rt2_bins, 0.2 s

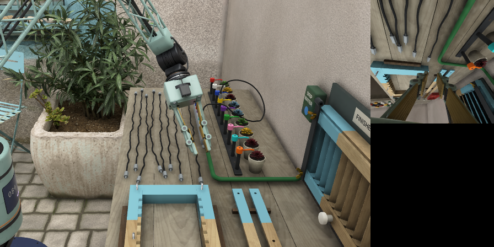R 817 -94 123, 28 -66 -70, 96 19 21, 32. Base. Camera 659 -1165 756, 9 89 -45, 100 -7 5

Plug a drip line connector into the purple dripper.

0 130 118 99 123 154 140 173 128 128 128
